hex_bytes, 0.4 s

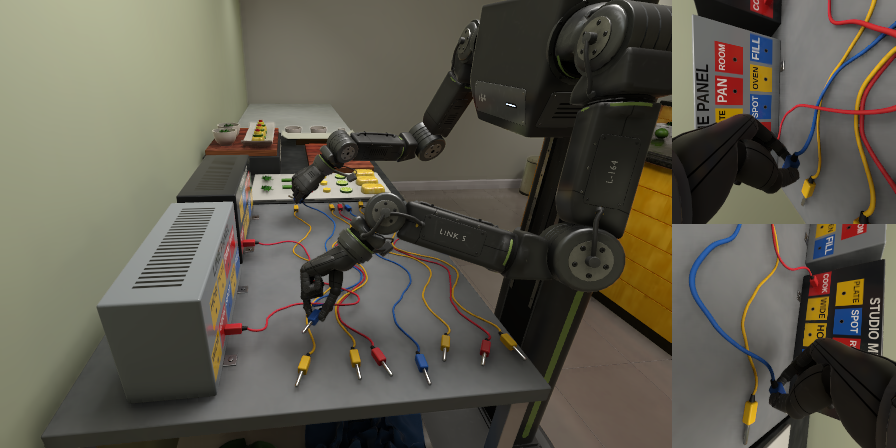R -97 403 992, -37 79 49, -65 15 -74, 3, tips 12 28 104, 13 49 105, 6 38 53, -8 36 47, -18 35 42. L -25 400 483, -14 81 -57, 94 -8 -34, 2, tips 13 -29 104, 14 -50 105, 6 -37 52, -9 -36 47, -18 -35 43. Base. Camera 460, 1 44 90, 100 -2 0

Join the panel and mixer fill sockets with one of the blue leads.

76F8DF7CF7497B0542FFF80080080080080080080080080080080080080080080091B5C068698A7C4B06FFF800800800800800800800800800800800800800800800800800800
